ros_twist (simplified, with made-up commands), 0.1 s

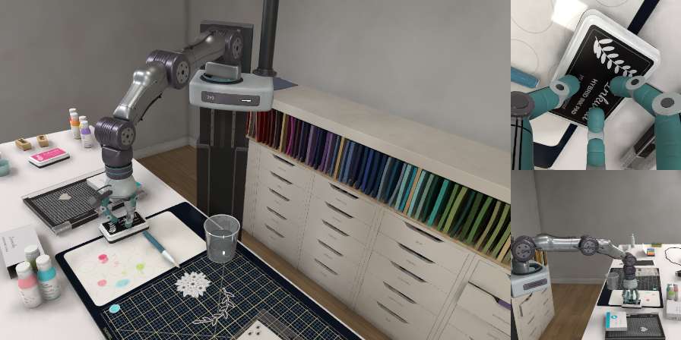R 528 -188 40, 3 -1 -100, -74 -67 -1, 29, tips 0 -22 123, 17 10 123, -18 10 123. Camera 1231 112 597, -87 2 -49, -2 100 8

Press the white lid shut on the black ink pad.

twist: {linear: {x: 0.008, y: -0.002, z: 0.092}, angular: {x: 0.00, y: 0.00, z: 0.00}}
gripper: {position: 0.032}
thumb: {thumb_x: 0.000, thumb_y: 0.000, thumb_z: 0.000}
index: {index_x: 0.015, index_y: 0.009, index_z: 0.000}
middle: {middle_x: -0.027, middle_y: 0.015, middle_z: -0.007}
